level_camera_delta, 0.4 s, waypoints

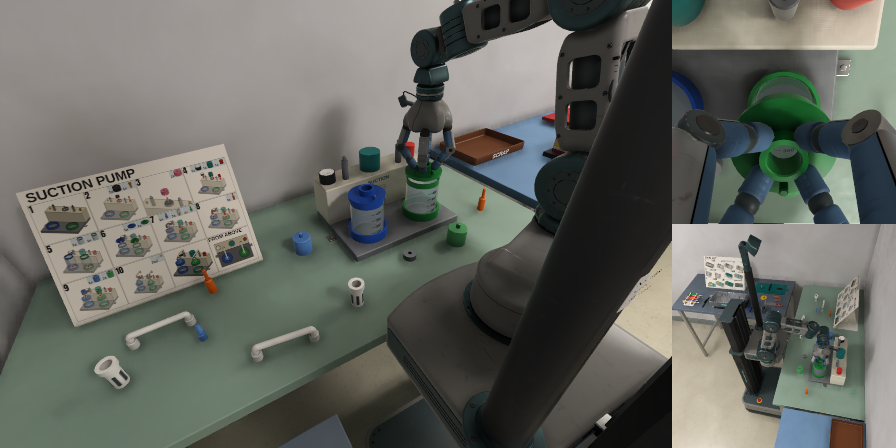R 192 366 734, 0 100 0, 95 0 -32, 31, tips 0 -24 156, 24 0 157, 0 25 157, -25 0 157. Base. Camera 534, -5 59 81, 100 9 0

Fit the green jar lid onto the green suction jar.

R500527500500500500485t500516493i475500487m500474487r526500487 B500500500
